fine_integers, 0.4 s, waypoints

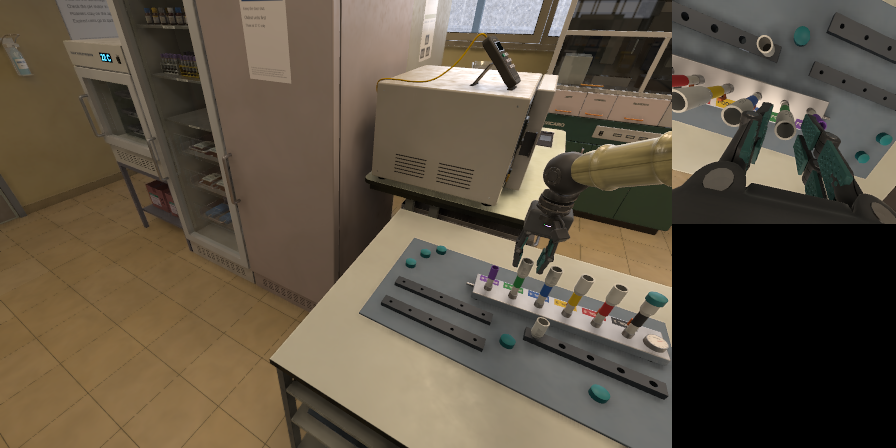R 786 -386 167, 1 0 -100, 37 93 0, 40. Base. Camera 139 10 672, 82 11 -56, 13 -99 0
78589,-38626,16728,5983,30755,-7,3966,0,0,0

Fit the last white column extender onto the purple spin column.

74654,-39351,20591,5984,30759,1,4366,4,0,3
